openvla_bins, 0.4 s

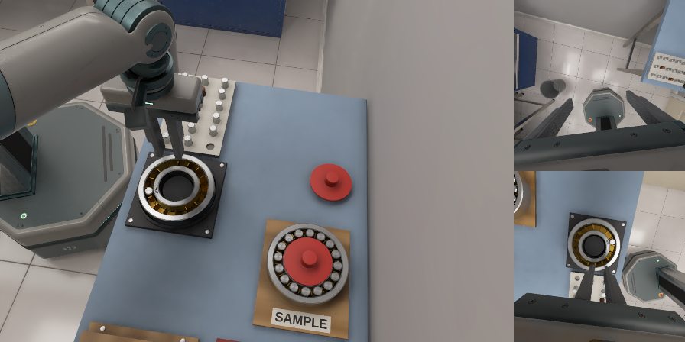R -151 -37 656, -5 50 87, -99 -14 3, 22. L -198 -534 719, -4 49 87, 23 85 -47, 128. Camera 620, 4 -50 -87

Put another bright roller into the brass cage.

138 114 148 128 129 128 44 128 128 128 128 128 128 255
